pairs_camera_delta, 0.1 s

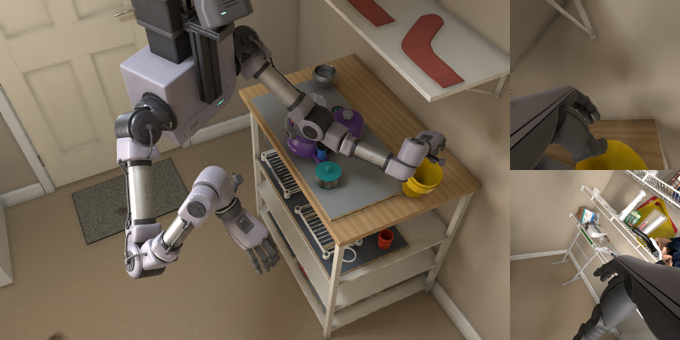R 1 199 1289, 5 66 75, 80 42 -42, 96, tips 15 -12 123, 26 105 124, 5 106 125, -16 106 122, -40 102 103. L 614 -53 1711, 39 45 80, -45 85 -26, 36, tips 15 -22 124, 23 -72 125, 5 -72 125, -11 -40 66, -27 -38 60. Base. Camera 1464, -4 -66 -75

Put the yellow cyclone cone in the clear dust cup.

L: position x=+0 y=+5 z=+9 grip=-1 thumb thumb_x=+0 thumb_y=+0 thumb_z=+0 index index_x=+0 index_y=+1 index_z=+0 middle middle_x=+0 middle_y=+1 middle_z=+0 ring ring_x=+0 ring_y=-1 ring_z=+0 little little_x=+0 little_y=+0 little_z=+0 | base forward=+0 left=+0 turn_left=+0.0
